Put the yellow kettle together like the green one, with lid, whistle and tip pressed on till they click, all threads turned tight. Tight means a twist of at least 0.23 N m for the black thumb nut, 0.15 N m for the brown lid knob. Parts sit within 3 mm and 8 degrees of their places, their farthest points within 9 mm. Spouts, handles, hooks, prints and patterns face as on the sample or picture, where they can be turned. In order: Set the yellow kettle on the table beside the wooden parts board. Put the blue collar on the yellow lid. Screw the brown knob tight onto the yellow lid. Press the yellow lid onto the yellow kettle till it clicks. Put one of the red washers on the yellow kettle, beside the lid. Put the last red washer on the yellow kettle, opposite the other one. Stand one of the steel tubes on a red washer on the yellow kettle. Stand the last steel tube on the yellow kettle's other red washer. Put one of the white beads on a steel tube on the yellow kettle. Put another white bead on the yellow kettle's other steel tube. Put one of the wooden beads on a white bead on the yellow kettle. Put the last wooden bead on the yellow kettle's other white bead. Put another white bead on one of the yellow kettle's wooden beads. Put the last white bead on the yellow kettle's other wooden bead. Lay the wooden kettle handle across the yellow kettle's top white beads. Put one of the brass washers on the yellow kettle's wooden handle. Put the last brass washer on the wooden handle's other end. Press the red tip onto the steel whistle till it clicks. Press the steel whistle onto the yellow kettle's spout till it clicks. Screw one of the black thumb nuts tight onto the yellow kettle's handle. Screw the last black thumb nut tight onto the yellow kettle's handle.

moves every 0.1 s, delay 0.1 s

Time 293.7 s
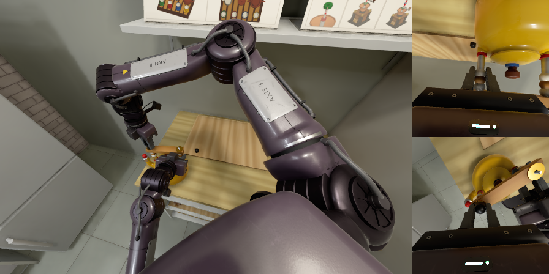C547 R440614339500600500577500436023e512525328 L471631338519557580403500523021e458627208 E465548

R500501498500555500500e497501499
R500501498500555500500e497501499
R500501498500555500500e497503500
R500501498500554500500e497502500
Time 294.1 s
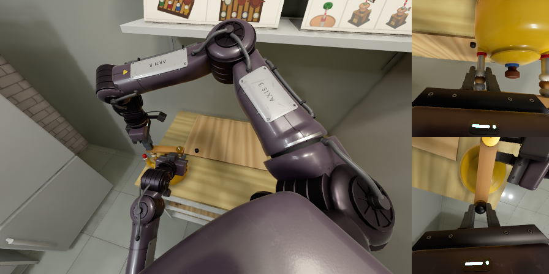C547 R440614339500600500493500400023e512525328 L471631338519557580403500523021e458627208 E465548

R500501498500555500500e497503500
R500501498500555500500e497502499
R500501498500555500500
R500501499500551500511e498511504
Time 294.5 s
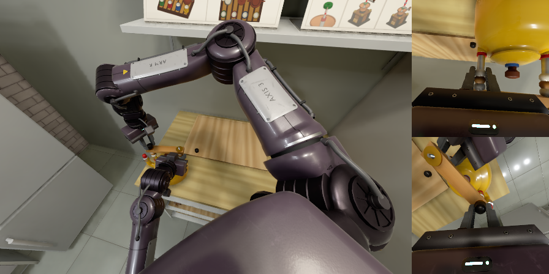C547 R440614339500600500429500430023e512525328 L471631338519557580403500523021e458627209 E465548

R500501499500531500500
R500501499500511500500
hold
hold
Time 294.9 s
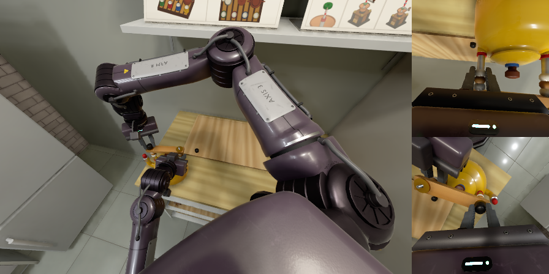C547 R440614339500600500407500462028e512528330 L471631338519557580403500523021e458627209 E465548

hold
hold
hold
R501499498500477500500
R501498498500454500500e497489494
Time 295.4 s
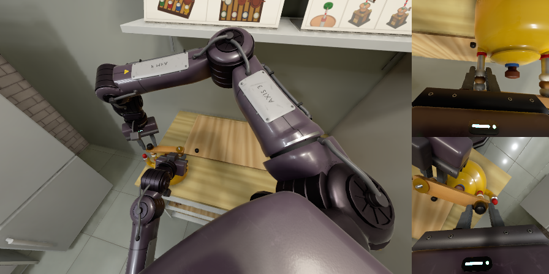C548 R440615339500600500414500450034e512527329 L472631338519557580403500524021e459627208 E465548

R500498498500446500500
R500499499500445500500
R501499499500445500500e496486491
R501499499500445500500
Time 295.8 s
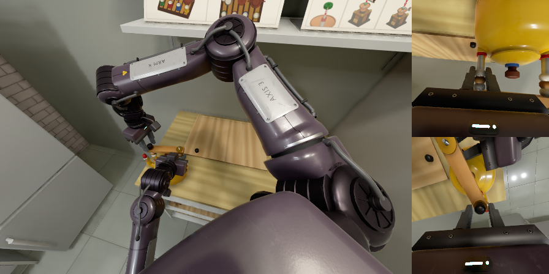C548 R440615339500600500479500402034e511521326 L472631338519557580403500524021e459627208 E465548

R500499499500446500500
R500500499500446500500
R500499499500446500500e497496496
R501499499500445500500e499501500
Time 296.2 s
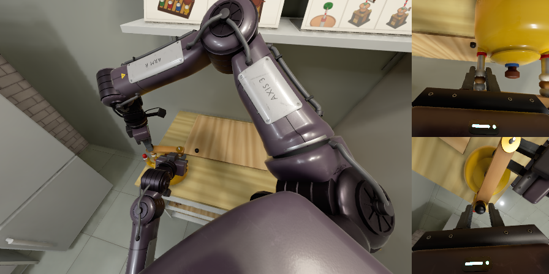C547 R440614339500600500558500419034e510517323 L472631338519557580403500523021e459627208 E465548

R501500499500445500500e499503501
R501500499500446500500e499503501
R500499499500446501500
R500499499500445501500e498500499
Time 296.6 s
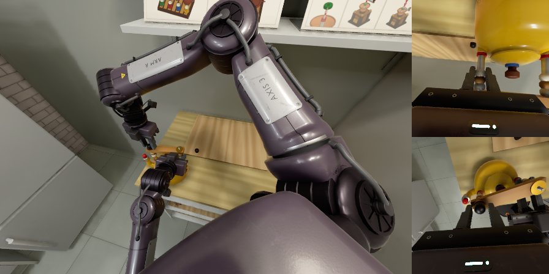C548 R441615339500600500597500478034e510518324 L471631338519557580403500523021e459627208 E465548

R500499498501445500500e498503501
R500500499501446500500e498502500
R501500499500445500500e498501499
R501499499500445500500e498502500
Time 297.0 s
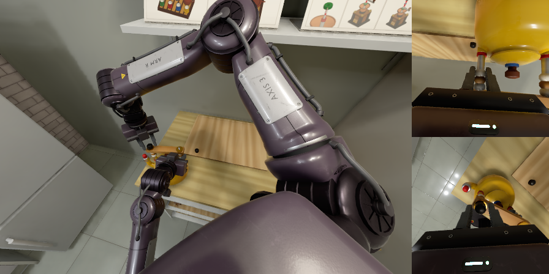C547 R440615339500600500582500557034e510517323 L471631338519557580403500523021e459627208 E465548

R500499499500446500500e498503501
R500499499500446500500
R500499499500446500500e498500499
R500499498500445500500e499503501
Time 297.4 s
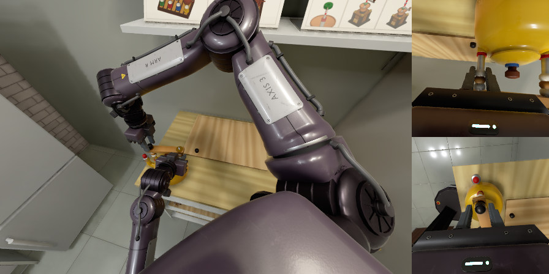C547 R440614339500600500503500600034e510517323 L471631338519557580403500523021e459627208 E465548

R501500499500445500500e498502500
R501499499500445500500e498501500
R500499499500445500500e498503501
R500500499500446500500
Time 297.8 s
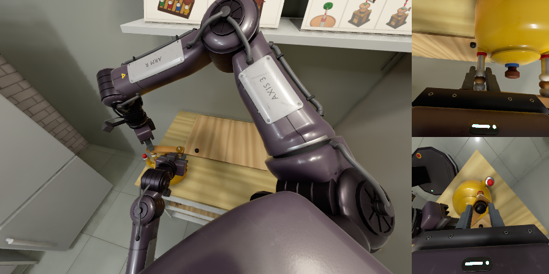C547 R441614339500600500435500576034e510517323 L471631338519557580403500523021e459627208 E465548

R500500499500446500500
R500499499500449500500
R501499498500468500500
hold
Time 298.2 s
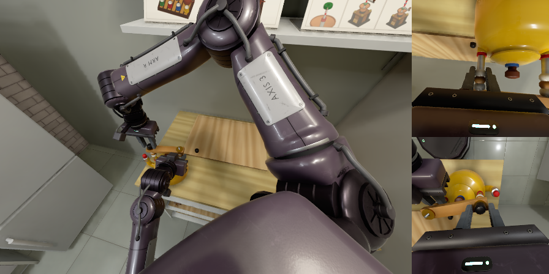C547 R440615339500600500401500510034e509514320 L471631338519557580403500523021e459627208 E465548

R501499499500499500500
R500499500500500500466
hold
hold
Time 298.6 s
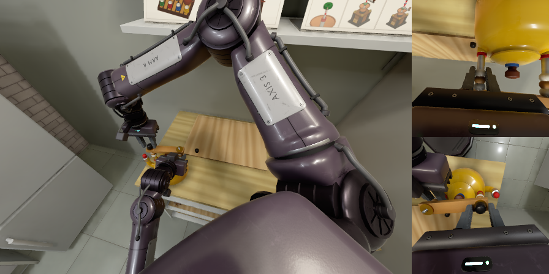C547 R440614339500600500400500506033e509513320 L471631338519557580403500523021e459627208 E465548

R501500498
hold
hold
R501500498500504500500
R500501498500523500500
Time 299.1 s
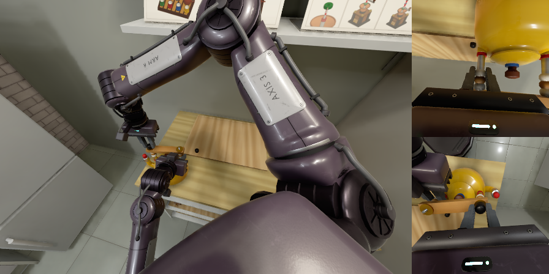C548 R440614339500600500400500506023e509513320 L472631338519557580403500524021e459627208 E465548

R500501498500544500500
R500502498500553500500
R500502498500555500500
R500502498500555500500
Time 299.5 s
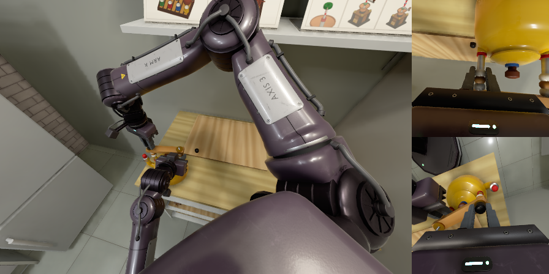C548 R440614339500600500418500557023e510517323 L471631338519557580403500523021e458627208 E465548

R500502498500556500500
R500502498500555500500
R500502498500555500500
R500502498500556500500e500510504
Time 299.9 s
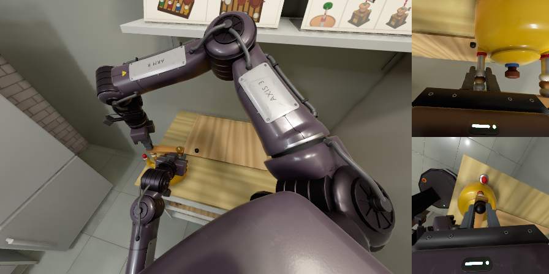C547 R440614339500600500487500599023e511523327 L471631338519557580403500523021e458627208 E465548

R500502498500555500500e499506502
R500502498500555500500e498502500
R500502498500556500500e498502500
R500502498500556500500e498502500
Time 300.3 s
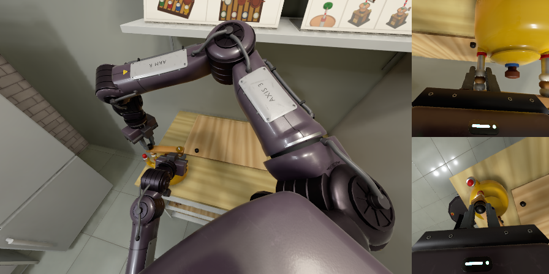C547 R440614339500600500564500576023e512525328 L471631338519557580403500523021e458627208 E465548

R501502498500555500500e498500499
R501502498500555500500
R500502498500555500500e498503500
R501501498500556500500e497500499
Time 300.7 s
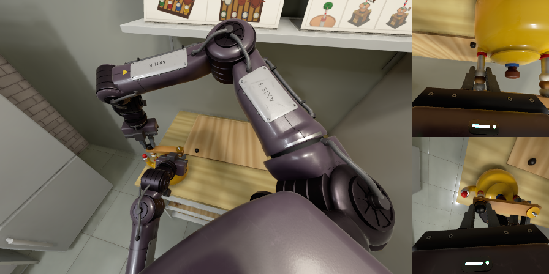C547 R440614339500600500600500493023e512525328 L471631338519557580403500524021e459627209 E465548

R501501498500556500500e498501500
R500501498500555500500e498502500
R501501498500555500500e497503500
R501501498500555500500e498501499
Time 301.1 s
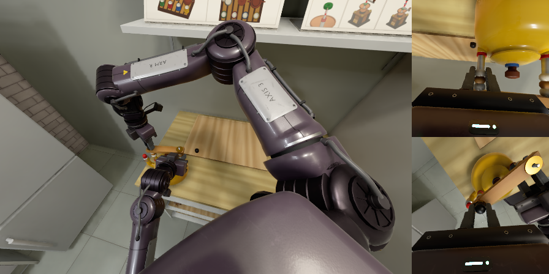C548 R440615339500600500570500428023e512525328 L471631338519557580403500523021e459627208 E465548

R501501498500555500500e498502500
R501501498500555500500e498502500
R501501498500555500500e498500499
R501501498500555500500e498503500
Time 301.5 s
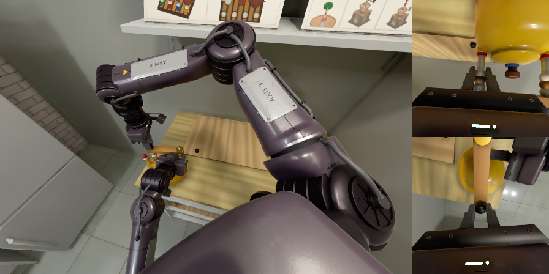C548 R440614339500600500484500401023e512525328 L471631338519557580403500523021e459627208 E465548

R500501498500556500500
R500501498500556500500e498506502
R501501498500552500500
R501501498500533500500e499504501
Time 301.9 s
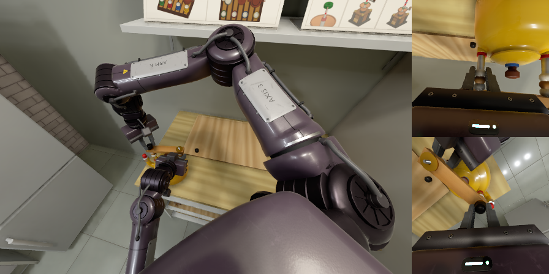C548 R440614339500600500422500437023e512526329 L471631338519557580403500523021e458627208 E465548

hold
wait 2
R500501498500502500511
hold
hold
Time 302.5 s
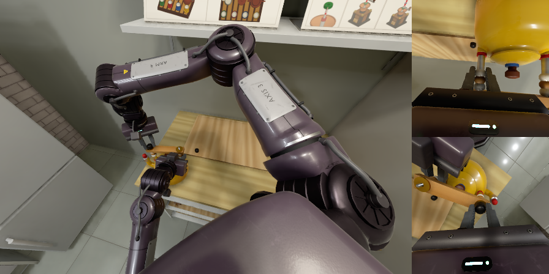C547 R440614339500600501408500461023e512527329 L471631338519557580403500524021e458627208 E465548

hold
hold
hold
hold
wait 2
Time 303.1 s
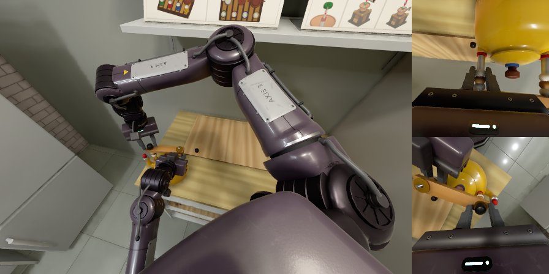C547 R440615339500600500408500461034e512527329 L471631338519557580403500524021e458627208 E465548

hold
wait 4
R501500500
hold
hold
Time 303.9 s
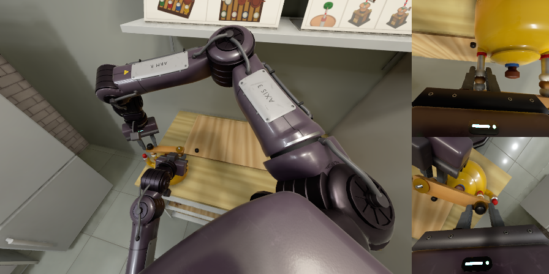C547 R441615339500600500408500462034e512527329 L472631338519557580403500524021e459627208 E465548

hold
R500499499500477500500
R500499499500454500500
R500499499500446500500e496488493
R501499499500446500500
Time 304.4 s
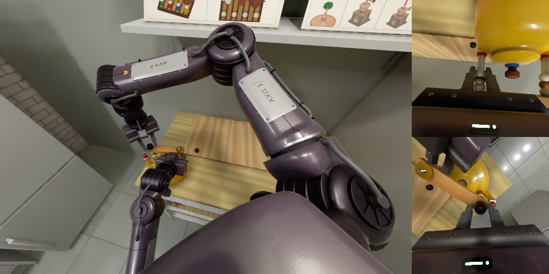C547 R440615339500600500433500426034e512524328 L471631338519557580403500524021e459627208 E465548

R501499499500446500500e496487491
R500500499500446500500
R500499498500445500500
R501499499500446500500e496494495
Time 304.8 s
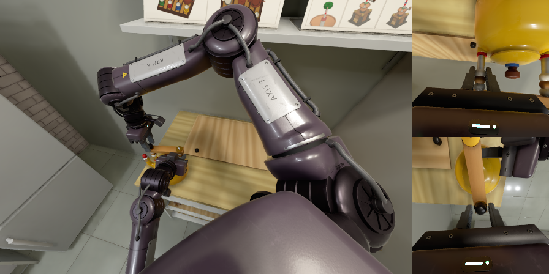C547 R440615339500600500499500400034e511520325 L471631338519557580403500524021e459627209 E465548

R501499499500446500500e497498498
R500500499500449500500
R500500499500468500500
hold
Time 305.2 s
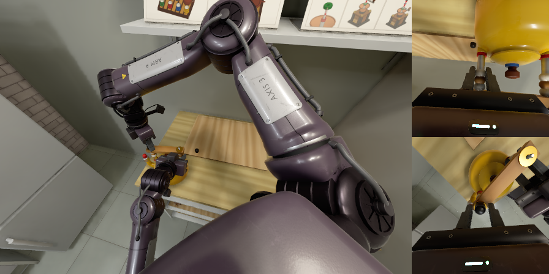C547 R440615339500600500576500435034e510517323 L471631338519557580403500524021e458627208 E465548

hold
hold
R501491499
R502482500500499500503
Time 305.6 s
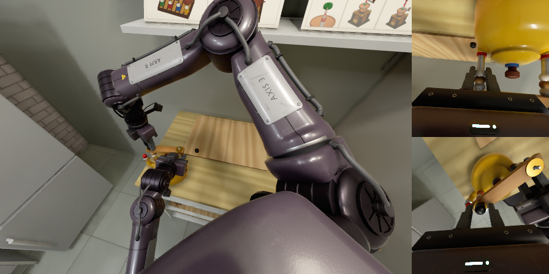C547 R441615339500600500578499437034e510516323 L471631338519557580403500524021e459627208 E465548

R505480502500495500500
R509484504500491500500e509496502
R511490505500486500500e510501506
R512496505500483500500e509501505
